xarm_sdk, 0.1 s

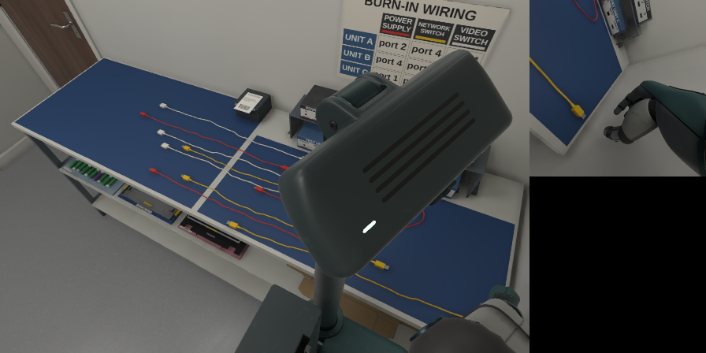R 301 376 972, 47 0 -89, -1 100 0, 17, tips 15 25 124, 15 69 126, 7 44 74. Base. Camera -4 -39 1819, -38 49 -78, 86 50 -10
arm.set_servo_cartesian([301.0, 376.0, 972.2, 179.9, 27.7, -179.7])
arm.set_gripper_position(150)
arm.move_thumb(14.8, 24.6, 124.2)
arm.move_index(15.2, 69.1, 125.6)
arm.move_middle(6.5, 44.0, 73.9)
base.move(0.0, 0.0, 0.0)

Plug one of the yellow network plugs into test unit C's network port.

arm.set_servo_cartesian([295.0, 378.8, 953.2, 179.9, 28.4, -178.4])
arm.set_gripper_position(152)
arm.move_thumb(14.9, 24.5, 124.3)
arm.move_index(15.1, 69.3, 125.6)
base.move(-0.1, 0.0, 0.0)
